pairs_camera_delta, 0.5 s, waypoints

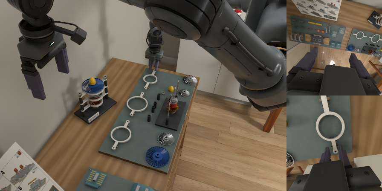R 61 -167 1609, -2 73 69, -94 -25 23, 26. L -221 -37 646, -3 73 68, 32 -64 70, 94. Base. Camera 1042, 3 -73 -68

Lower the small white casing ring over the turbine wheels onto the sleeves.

R: position x=+0 y=+27 z=+25 rotation rx=+0.1 ry=-0.1 rz=+0.1 | L: position x=+0 y=+0 z=+0 | base forward=+0 left=+0 turn_left=+0.0
